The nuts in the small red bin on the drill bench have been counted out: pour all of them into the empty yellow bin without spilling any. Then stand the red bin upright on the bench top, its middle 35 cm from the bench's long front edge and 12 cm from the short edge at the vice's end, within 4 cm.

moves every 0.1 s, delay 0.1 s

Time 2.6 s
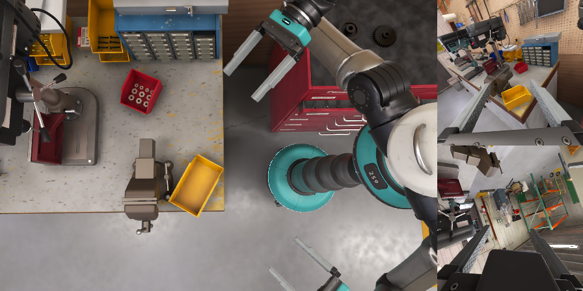C582 R509649300434530431556458429080e550695363 L536691214429526565570520568080e618730183

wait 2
R499499498497498499500
R498497494493496498500
R496494492488494496500
R495490490483492494500e502513495
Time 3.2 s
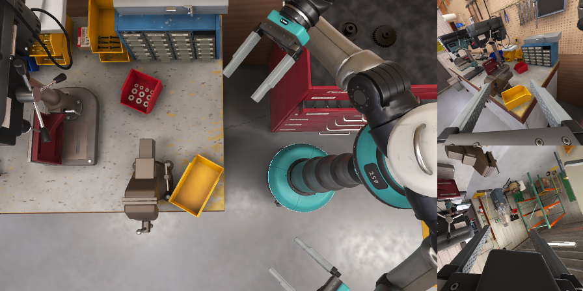C582 R509649299437527427557454433080e550697363 L536691214429526565570520568080e618730183

R493487490478491493500e504517494
R489485493473491492500e504521490
R483482498468491490500e504525487
R477481505464491488500e505526485
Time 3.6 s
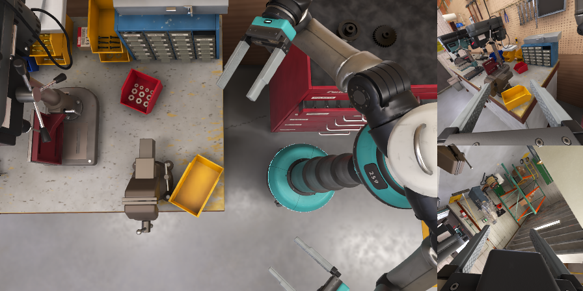C582 R506644295449508414558430459080e551704360 L536691214429526565570520568080e618730183

R470483514460493486500e507528483
R461488525457496484500e509529482
R452498535455499482500e511529480
R444512544455502480500e513528478
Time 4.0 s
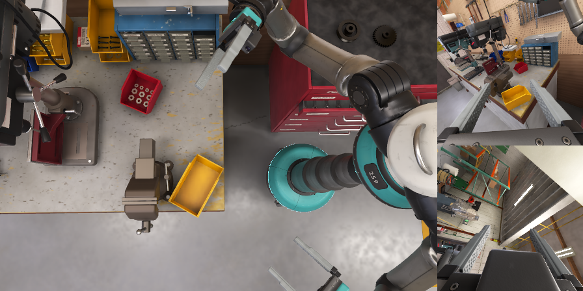C582 R492637301455466417543411513080e554715353 L536691214429526565570520568080e618730183

R439530550455505478500e515527477
R437550553456508476500e516526476
R439570552458510474500e517524476
R446586548461512473500e518521477
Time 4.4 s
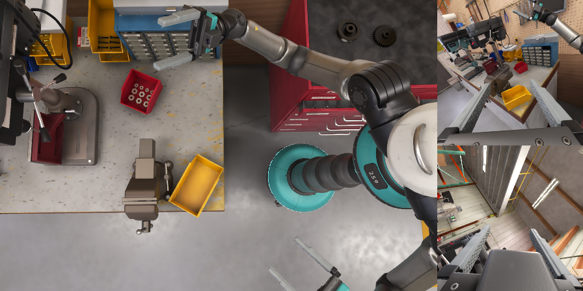C582 R467650321435439455520429567080e560727343 L536691214429526565570520568080e618730183

R456599541464513472500
R468606532469514472500
R480607522473513473500
R490602514477512475500
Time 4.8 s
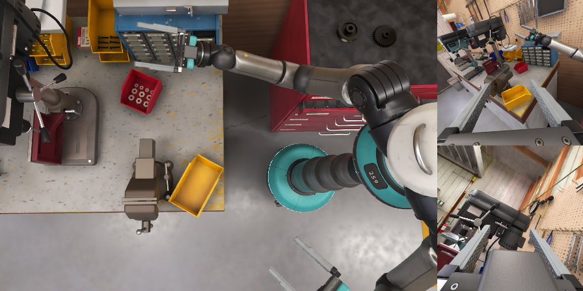C582 R448691339409459499514467593080e567735332 L536691214429526565570520568080e618730183

R499591508482511478500
R504576503486509481500
R507560500489506485500
R506540499493504490500
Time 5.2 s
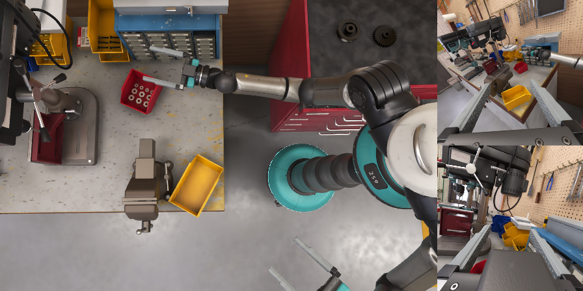C582 R447730343403493522523489597080e573739325 L536691214429526565570520568080e618730183

R504521500497502495500
R501507500499501498500
R500501500
hold
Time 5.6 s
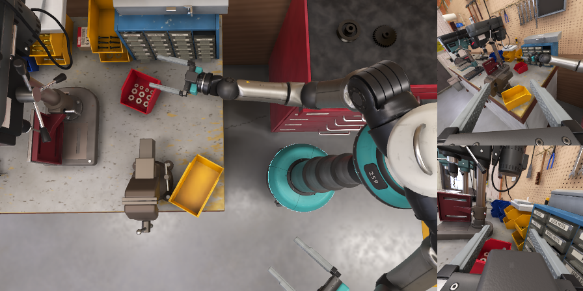C582 R449742343404504526526493596080e574740323 L536691214429526565570520568080e618730183

hold
hold
R499501500499500498500
R497502501498501495500
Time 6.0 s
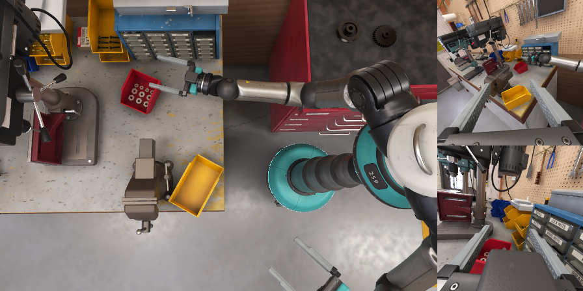C582 R449742343404504526526493596080e574740323 L536691214429526565570520568080e618730183

R495504502496502491500
R494508502494502487500
R494510502493502484500
R494510502493503483500
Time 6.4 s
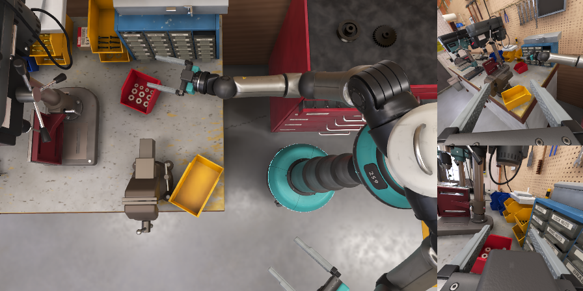C582 R447744344406518528527495596080e571737332 L536691214429526565570520568080e618730183

R494509502493503483500e478482520
R494509502493502483500
R494509502493502483500
R495509502493503483490
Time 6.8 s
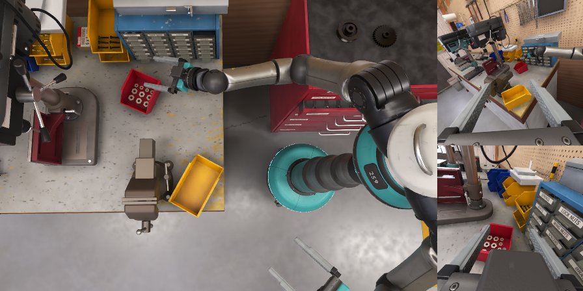C582 R445748345415543529531498595080e562729340 L536691214429526565570520568080e618730183

R496509501493503483500
R496508501493503484481
R497508501493502484500
R498508501493502483489
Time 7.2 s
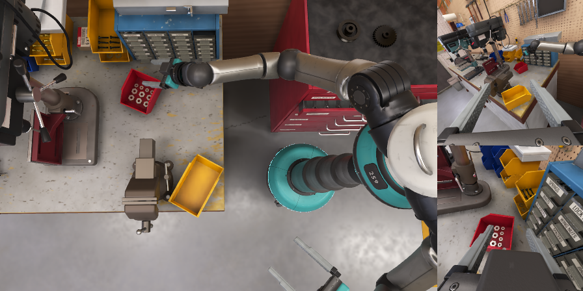C582 R443752346429566527535500594061e551723341 L536691214429526565570520568080e618730183

R498508501494503484500
R499507500494503485489
R501506499495502489500
R501503500497501493500
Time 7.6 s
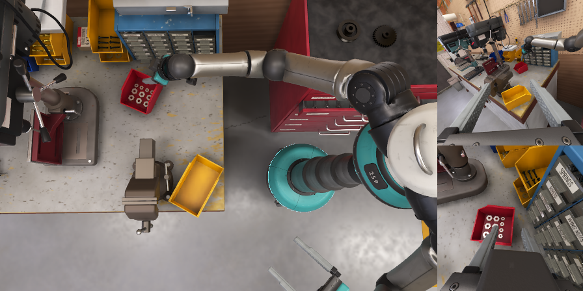C582 R442755346448583522539500592041e540716337 L536691214429526565570520568080e618730183

hold
hold
R500501500
R500500500500500500500
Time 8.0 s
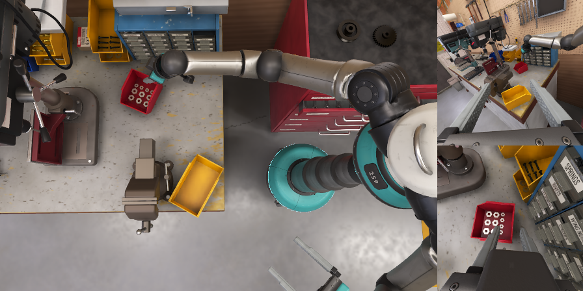C582 R443756346454586520540500592040e537714336 L536691214429526565570520568080e618730183

R500502500
R499509502
R498519504
R496530506
R493537506
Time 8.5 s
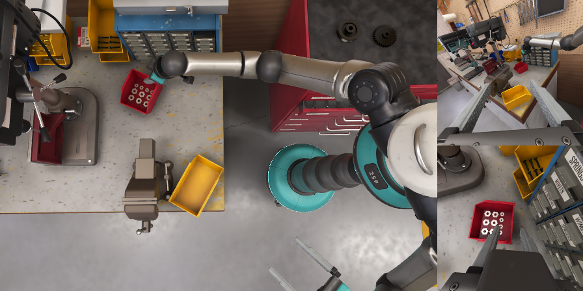C582 R442760347454586520540500592040e537714335 L536691214429526565570520568080e618730183

R491537505500500500500
R490532505500501500491
R492522503
R495513502500500500500
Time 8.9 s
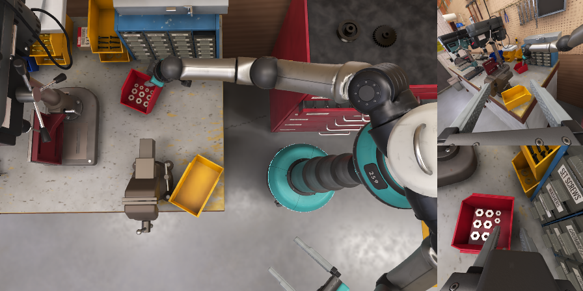C582 R439775350454587520540500592034e533713330 L536691214429526565570520568080e618730183

R498506502
hold
hold
R500500500500500500469
hold
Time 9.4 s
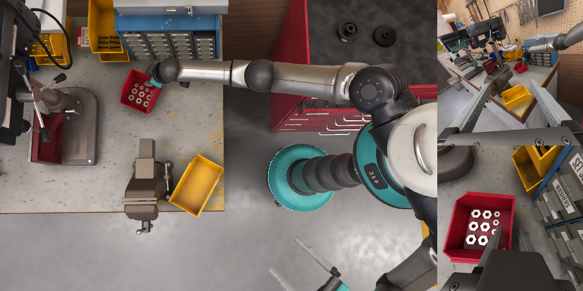C582 R438779350454587520540500592031e530710327 L536691214429526565570520568080e618730183

hold
hold
hold
hold
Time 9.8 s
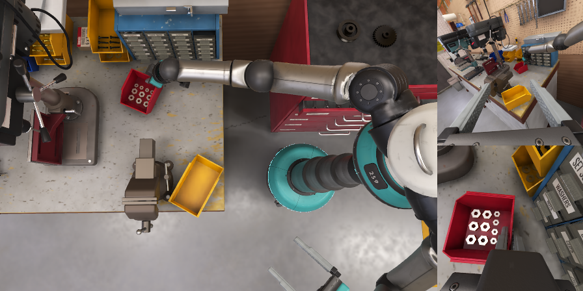C582 R438779350454587520540500592004e530710327 L536691214429526565570520568080e618730183

R500499500
R500495500
R500489500
R501480501501498501500
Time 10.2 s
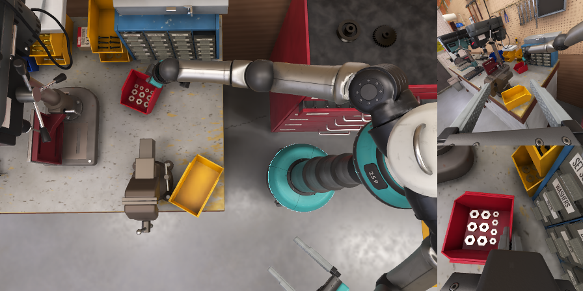C582 R438778350455587520540500592002e530710328 L536691214429526565570520568080e618730183

R503474501503496501500
R504475501503496502500
R503481500502497502500
R501490500
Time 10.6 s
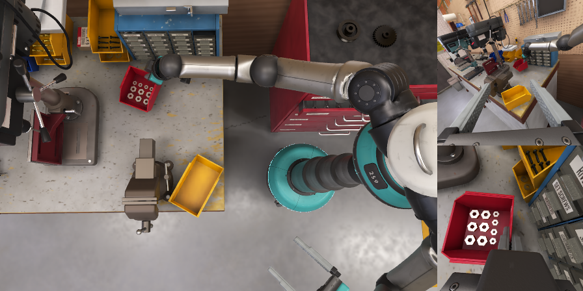C582 R439769350453585521536497593002e534713333 L536691214429526565570520568080e618730183

R500496500500500500500
hold
hold
R502490499501498501500
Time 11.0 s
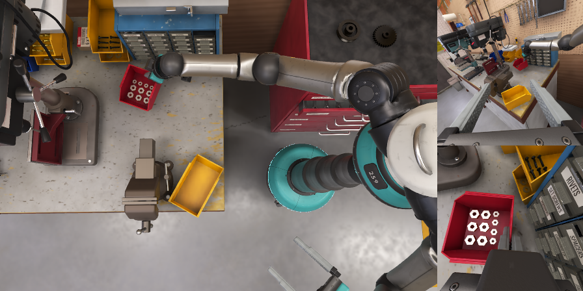C582 R439766351452585522535496594002e535713334 L536691214429526565570520568080e618730183

R504478498504495502500
R508466495507491503500
R511461492509489503500
R513462487510487503500
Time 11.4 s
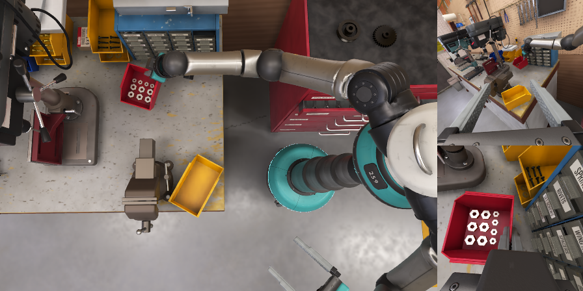C582 R441758349449583523528491596002e539715338 L536691214429526565570520568080e618730183

R514466482511487503500
R515471477511486504500
R515475474511486504500
R515478471511487504500
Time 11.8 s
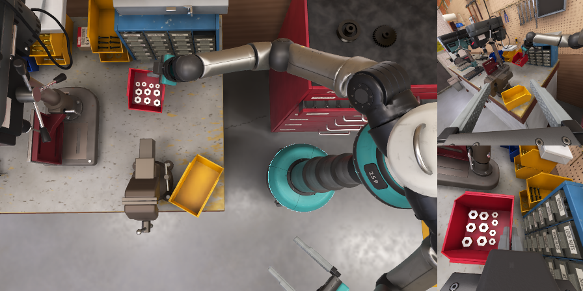C582 R447742340439575525507474596002e546715346 L536691214429526565570520568080e618730183

R515480468511487504500
R515484465510487504500
R515486463510487504500
R514489461511487505500
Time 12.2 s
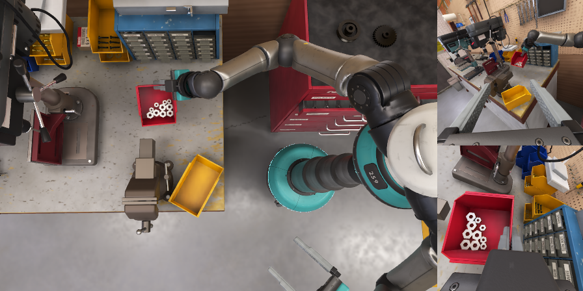C582 R453735328431568524493460591002e549715348 L536691214429526565570520568080e618730183

R514490459511488505500
R513492457510489505500
R513494457510489504500
R514496457511489505500
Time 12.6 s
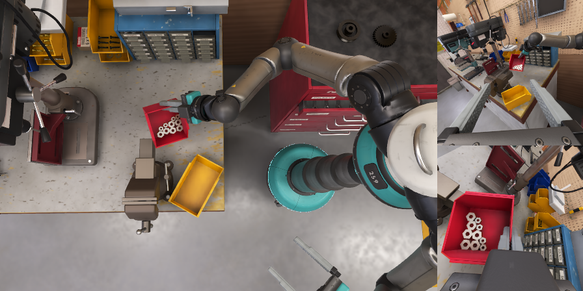C582 R459731311423559522480445581002e548717345 L536691214429526565570520568080e618730183

R514497456512490505500
R513499457511491505500
R512499460510491505500
R509500471508493504500
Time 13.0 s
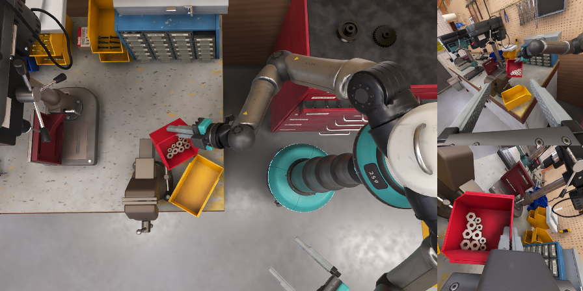C582 R465730292416550519474430566002e545721337 L536691214429526565570520568080e618730183

R506500482505496502500
R502501492
R500500497501500500500
R500499500
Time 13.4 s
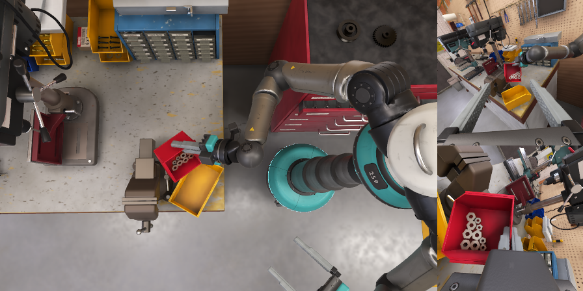C582 R467730283413545517472423558002e544723332 L536691214429526565570520568080e618730183

hold
hold
hold
R503500492502499502500e497500497
R506501484506497503500
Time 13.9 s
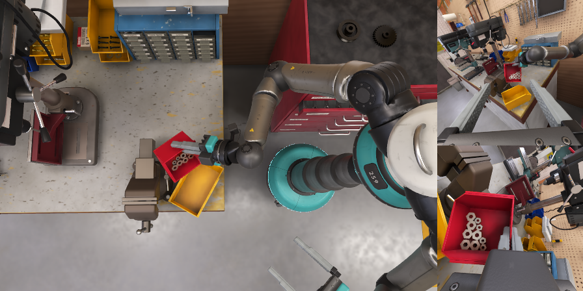C582 R467730283413545518472423557002e544723332 L536691214429526565570520568080e618730183

R508503476510496504500
R509504472512496506500
R510505474512496506500
R509504479511497506500
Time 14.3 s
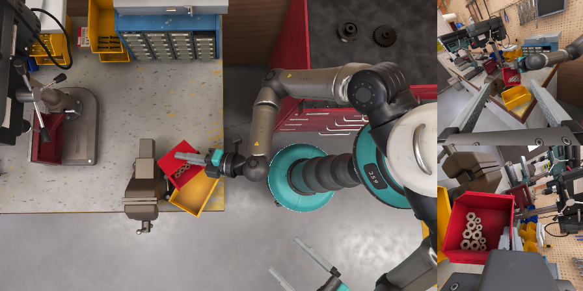C582 R470731274409537519475414545002e542725325 L536691214429526565570520568080e618730183

R508502482511499506500
R508501483511500507500
R508501485511500507500
R509501487511500507500
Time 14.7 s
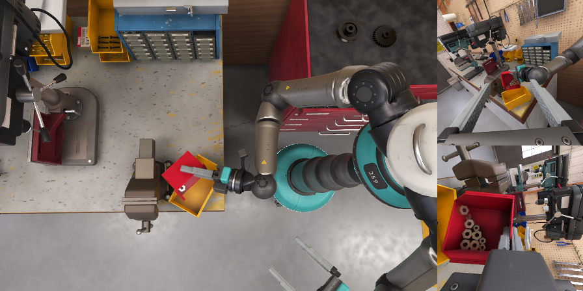C582 R474732265406524522482406529002e543727317 L536691214429526565570520568080e618730183

R509500488510500508500
R509500488510501509500
R509500488510501508500
R509501489509501508500e511508486
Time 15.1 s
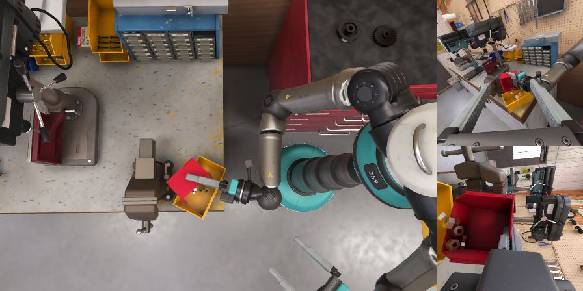C582 R477732260404509526494401513002e543729311 L536691214429526565570520568080e618730183

R509501490509501508500e516511487
R509502491509500508500e515510489
R507501493507500506500
R504501496504500504500
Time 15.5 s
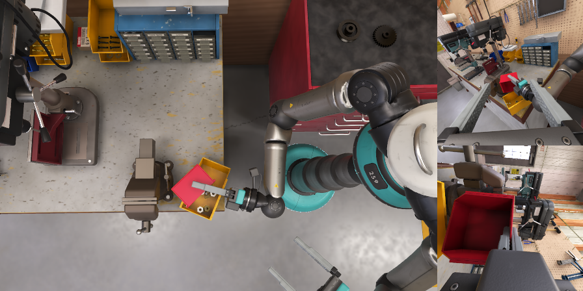C582 R481733255404494527506400499002e549733305 L536691214429526565570520568080e618730183

hold
hold
hold
R498498503498500498500
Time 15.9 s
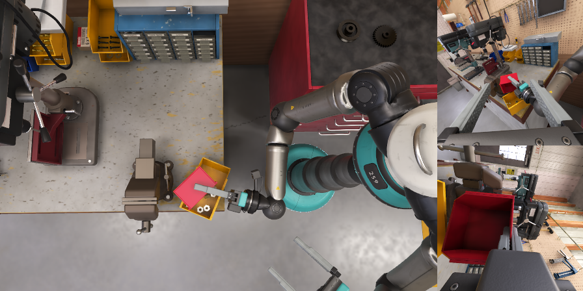C582 R483733254404489526510401496002e549733304 L536691214429526565570520568080e618730183

R496497505496500496500
R492496510493500493500
R489495516490501490500
R488495521488501488500
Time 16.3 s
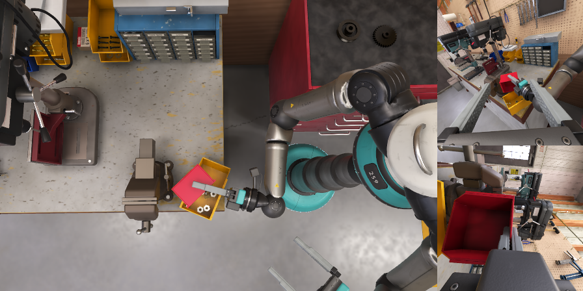C582 R481732256404497527504400502002e549733307 L536691214429526565570520568080e618730183

R489496524488501488500
R489497527488501488500
R490500529487502488500
R491503532487502488500
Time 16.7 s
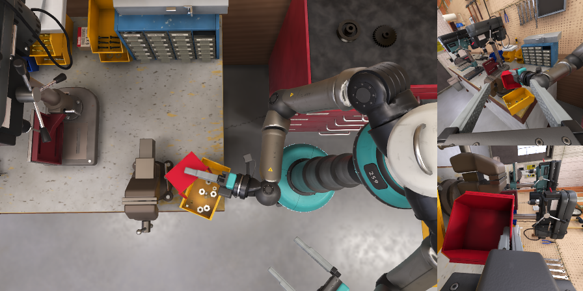C582 R476730266406520527486403520002e548731314 L536691214429526565570520568080e618730183

R492505534488502488500
R493507536488503488500
R494510537488503488500e503491531
R495511538488503488500e505490533
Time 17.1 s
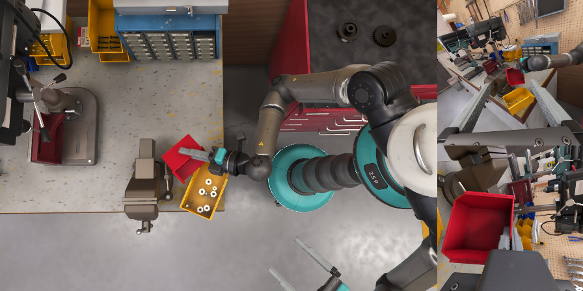C582 R472733281412541524469413539002e549729325 L536691214429526565570520568080e618730183

R495512539488503488500
R495513538488503489500
R496514538488503489500
R497515537487503489500
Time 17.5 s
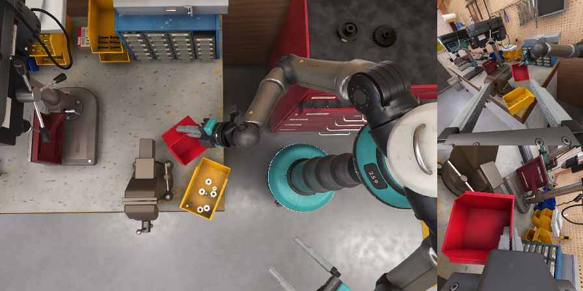C582 R470738298422560518458428555002e552725339 L536691214429526565570520568080e618730183

R497516536487503489500
R497517534487503489500
R497518532487502490500
R498520529486503490500
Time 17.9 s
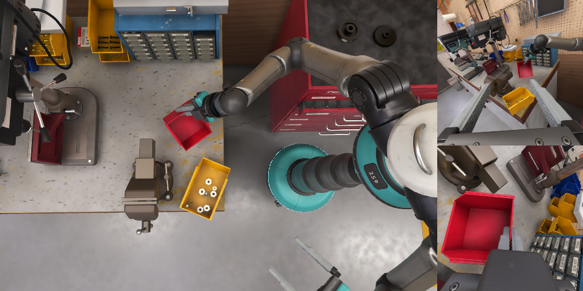C582 R469745313434575508450448569002e558721349 L536691214429526565570520568080e618730183

R498522528486503490500
R498525525486503490500
R499528522486503491500
R499532518485503491500
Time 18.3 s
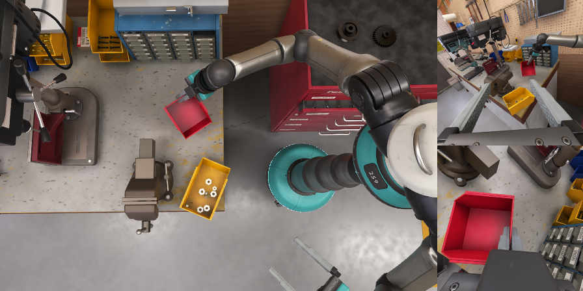C582 R468755326446584494447472580002e562719353 L536691214429526565570520568080e618730183

R500536515486502492500
R499537510489502494500
R499534505492502495500
R500527502495501497500
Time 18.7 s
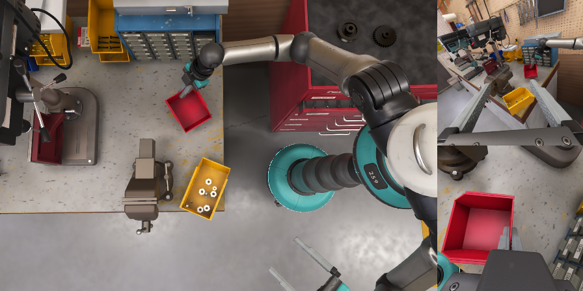C582 R468772332456587477448497586002e561722350 L536691214429526565570520568080e618730183

R500518501497501499500
R501511500
R500505500500500500526
R500502500
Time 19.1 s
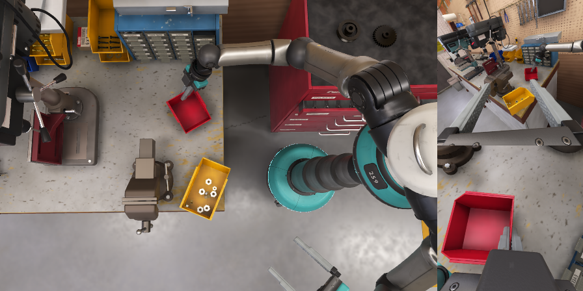C582 R468779333458587474449501586002e561723349 L536691214429526565570520568080e618730183

hold
hold
hold
hold
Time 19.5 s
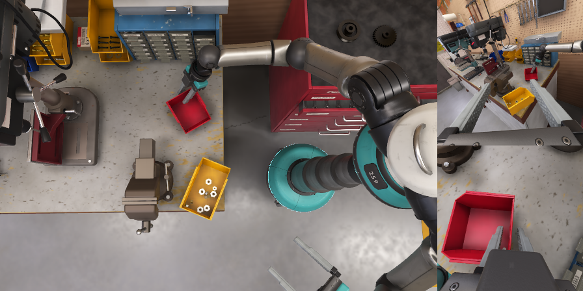C582 R468779333458587474449501586028e561723349 L536691214429526565570520568080e618730183

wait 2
R502494502500500500512
R505487503
R509475505
R511466506
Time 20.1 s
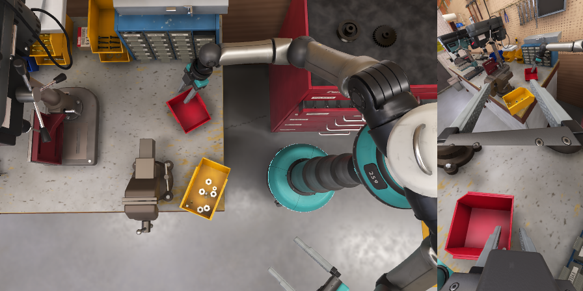C582 R469777333458587474449501586040e562722350 L536691214429526565570520568080e618730183

R510461506
R508462505
R505471503
R503482502
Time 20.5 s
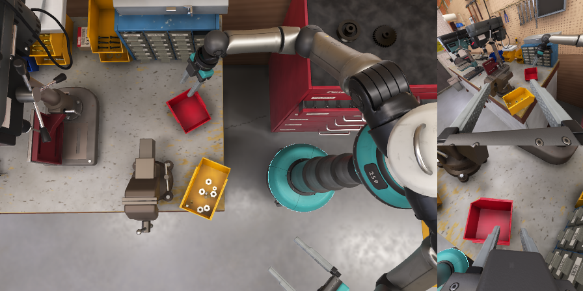C582 R473761336457587474449501586040e565718356 L536691214429526565570520568080e618730183

R501491501
hold
hold
hold
